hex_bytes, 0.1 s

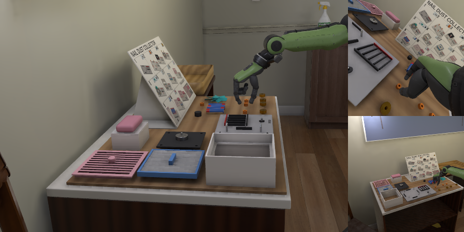R 237 400 1424, 0 100 0, -100 0 3, 14, tips 15 26 124, 15 67 125, 6 43 75, -10 40 66. Base. Camera 1238, -2 30 95, 100 6 0

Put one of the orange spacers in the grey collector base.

80580481B800800800D9A800800800800800800800800800800800800800800800
